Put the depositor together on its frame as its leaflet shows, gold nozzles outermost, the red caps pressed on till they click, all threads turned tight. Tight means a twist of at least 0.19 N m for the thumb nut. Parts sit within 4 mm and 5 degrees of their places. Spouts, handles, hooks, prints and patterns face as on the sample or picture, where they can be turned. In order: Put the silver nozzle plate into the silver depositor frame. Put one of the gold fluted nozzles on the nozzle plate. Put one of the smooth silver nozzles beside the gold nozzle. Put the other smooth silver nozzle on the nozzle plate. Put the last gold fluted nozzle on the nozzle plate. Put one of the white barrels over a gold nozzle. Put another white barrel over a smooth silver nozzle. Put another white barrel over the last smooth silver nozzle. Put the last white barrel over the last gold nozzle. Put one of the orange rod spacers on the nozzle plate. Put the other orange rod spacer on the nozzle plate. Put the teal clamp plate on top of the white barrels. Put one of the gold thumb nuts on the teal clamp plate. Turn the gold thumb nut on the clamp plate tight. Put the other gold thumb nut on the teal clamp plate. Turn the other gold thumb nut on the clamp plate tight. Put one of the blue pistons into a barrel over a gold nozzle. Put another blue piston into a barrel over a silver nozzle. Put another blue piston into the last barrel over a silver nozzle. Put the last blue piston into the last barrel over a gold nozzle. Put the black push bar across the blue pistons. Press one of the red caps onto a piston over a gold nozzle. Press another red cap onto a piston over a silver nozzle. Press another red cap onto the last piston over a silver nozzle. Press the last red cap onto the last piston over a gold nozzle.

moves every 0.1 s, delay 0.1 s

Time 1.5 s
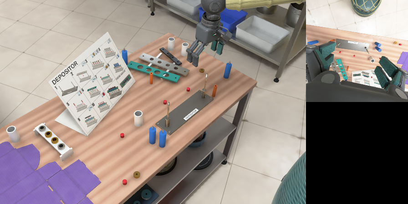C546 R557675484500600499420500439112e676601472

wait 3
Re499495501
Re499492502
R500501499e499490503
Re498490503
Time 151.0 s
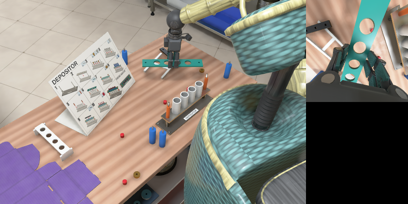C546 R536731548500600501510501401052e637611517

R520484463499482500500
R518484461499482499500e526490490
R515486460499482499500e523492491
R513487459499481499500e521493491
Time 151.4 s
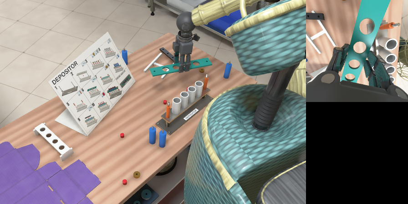C546 R544725532500600501537501407052e649606512

R511488457499481499500e517494492
R509490456500482500500e513493492
R506494457500483500500e508494494
R504499461499485500500
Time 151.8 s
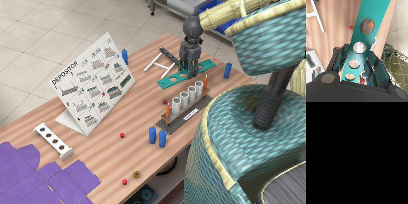C546 R549720513500600501561501420052e654603509

R502506473499489499500
R500509485499494500500
R499507493499498500500
hold
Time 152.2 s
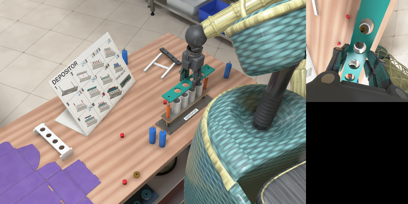C546 R550722503500600500571500430052e653603509

hold
hold
R500507501
R500513501
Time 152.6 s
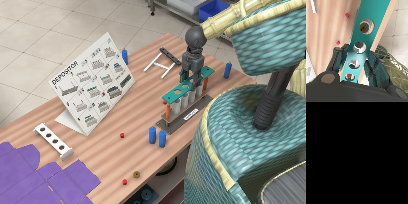C546 R550723503500600500571500430052e652603510

R500515500e498509507
R500513499e498508506
R500512499e496505504
R500511500e494503503
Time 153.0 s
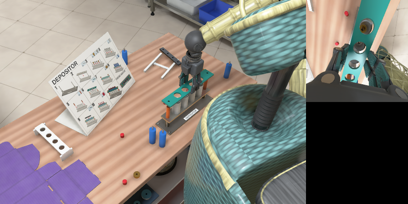C546 R550729503500600500571500430052e651606512

R500510500
R500509500
R500506500
hold
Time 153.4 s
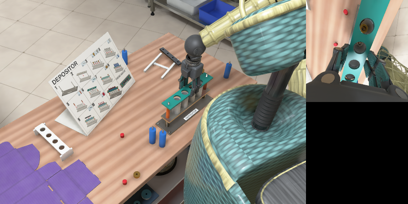C546 R550733503499600499571500430052e650608513

hold
R500500499501499499500
R500498499
R500497498
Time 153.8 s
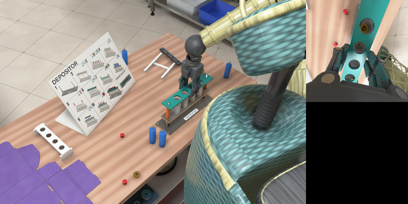C546 R550733503499600500572500430052e649607513

R500497498
R501499499
R500501500
R500503500
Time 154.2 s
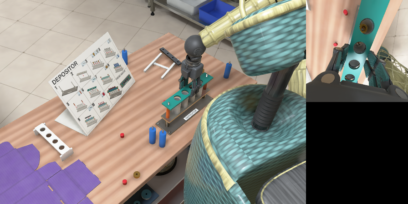C546 R550733503500600500571500430052e649607513

R500504500
hold
R499503500
hold
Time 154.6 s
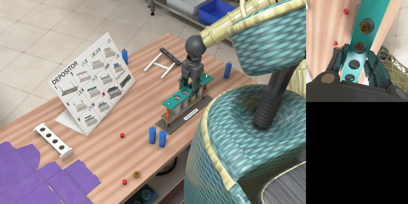C546 R550733503499600499572500430052e650608513

hold
R500500500
R499498500501501499500
R499497501
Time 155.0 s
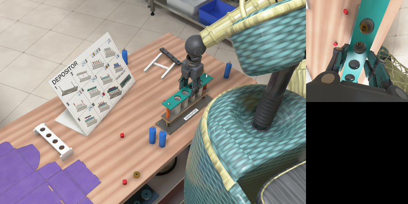C546 R550733503500600500571500430052e649607513

hold
R500499500500501500500
R500501500
R500503500
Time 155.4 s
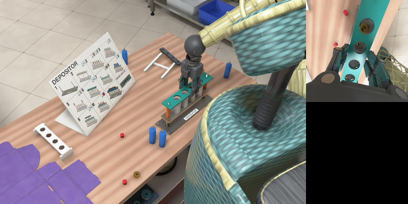C546 R550733503500600500571500430052e649607513

R500504500500500500500
hold
R500503499
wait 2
R500499499
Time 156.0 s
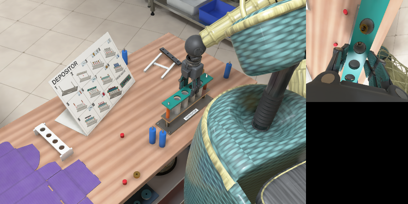C546 R550733503499600499571500430052e649607513

R500496499
R499495500e502500500
Re503502501
hold
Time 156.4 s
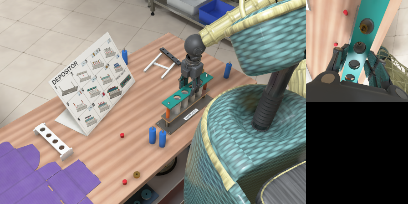C546 R550732503500600500571500430052e650607513

hold
R500500499501500499500
R500501499
R500504499501500499500
